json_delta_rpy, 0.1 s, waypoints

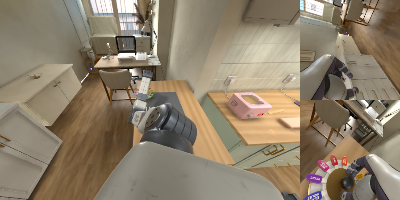R 344 -789 88, -1 0 -100, 43 -90 -1, 39, tips 15 20 125, 24 74 126, 6 74 126, -10 40 65, -21 39 58. L 480 340 324, 55 15 -82, -35 93 -7, 12, tips 15 -28 125, 16 -66 126, 7 -43 74, -10 -40 66, -22 -39 59. Base. Head -73 42. Camera 75 -79 640, 22 -71 -67, -96 -29 0

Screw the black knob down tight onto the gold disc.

{"right": {"position": {"x": -0.4, "y": 0.2, "z": -0.1}, "rotation": {"roll": -0.3, "pitch": -0.4, "yaw": 43.5}, "thumb": {"thumb_x": -0.1, "thumb_y": 1.6, "thumb_z": 0.0}, "index": {"index_x": 0.0, "index_y": -1.5, "index_z": 0.0}, "middle": {"middle_x": 0.0, "middle_y": -0.8, "middle_z": 0.0}, "ring": {"ring_x": 0.0, "ring_y": 0.0, "ring_z": 0.7}, "little": {"little_x": 0.3, "little_y": 0.1, "little_z": 0.2}}, "left": {"position": {"x": -0.2, "y": -0.4, "z": -0.3}, "rotation": {"roll": 0.3, "pitch": -0.1, "yaw": 0.5}, "grip": 0.13, "thumb": {"thumb_x": -0.2, "thumb_y": 0.5, "thumb_z": -0.1}, "index": {"index_x": -0.2, "index_y": -0.9, "index_z": 0.1}, "middle": {"middle_x": 0.0, "middle_y": -0.1, "middle_z": 0.2}, "ring": {"ring_x": -0.1, "ring_y": 0.2, "ring_z": -0.6}, "little": {"little_x": 0.3, "little_y": 0.0, "little_z": 0.0}}, "head": {"pan": 0.2, "tilt": 0.0}}
